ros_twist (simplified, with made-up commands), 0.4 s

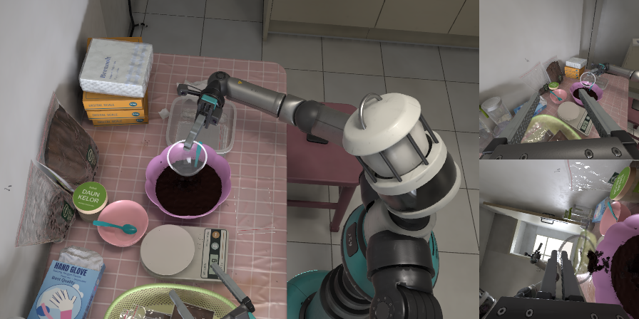R 445 -269 209, 28 95 11, 14 7 -99, 7. L 390 133 362, 58 -76 -31, -79 -61 3, 80. Camera 358 458 1326, -3 -53 -85, -100 -4 6

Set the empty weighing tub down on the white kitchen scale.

right_twist: {linear: {x: -0.007, y: -0.035, z: 0.015}, angular: {x: 0.46, y: 0.04, z: -0.24}}
right_gripper: {position: 0.005}
left_twist: {linear: {x: 0.000, y: 0.000, z: 0.000}, angular: {x: 0.00, y: 0.00, z: 0.00}}
left_gripper: {position: 0.080}
